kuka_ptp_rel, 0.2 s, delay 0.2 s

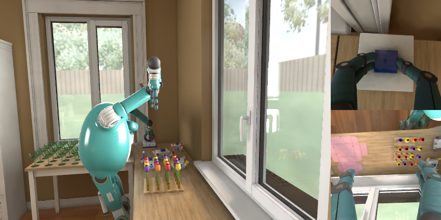R joints 128 9 78 101 55 116 -7, 288 -418 557, 0 0 -100, 0 100 0, 126, tips 0 -75 146, 12 74 147, -12 74 147. L joints 51 88 -91 59 -94 43 -3, 320 796 78, -1 47 -88, 100 0 -1, 41, tips 0 30 145, 12 -28 146, -12 -29 146. Torso joints 486. Base. Camera 180 -1610 656, 14 99 -10, 99 -14 -2

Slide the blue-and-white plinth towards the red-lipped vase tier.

R: PTP_REL {A1 0.09, A2 0.05, A3 -0.05, A4 -0.05, A5 -0.01, A6 0.04, A7 0.00}
L: PTP_REL {A1 3.92, A2 0.66, A3 -4.00, A4 4.54, A5 -2.38, A6 2.43, A7 8.41}
L: GRIP(25.9)
SET_base({forward 0.2, left 0.4, turn_left 0.01})
